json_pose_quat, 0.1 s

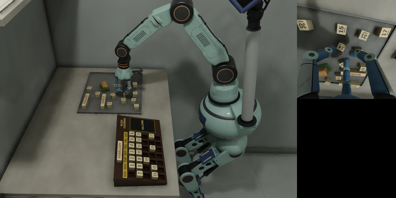R 465 -90 64, 1 0 -100, 42 91 0, 30, tips 0 -38 147, 13 8 147, -13 8 147. Base. Camera 443 1186 960, -7 -80 -60, -100 7 2
{"arm": {"position": [0.465, -0.090, 0.064], "rotation": [0.003, 0.214, 0.977, -0.001], "gripper": 0.030, "thumb": [0.000, -0.038, 0.147], "index": [0.013, 0.008, 0.147], "middle": [-0.013, 0.008, 0.147]}, "base": [0.000, 0.000, 0.000]}

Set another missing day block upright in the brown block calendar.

{"arm": {"position": [0.464, -0.090, 0.058], "rotation": [0.004, 0.214, 0.977, -0.001], "index": [0.014, 0.008, 0.147]}}
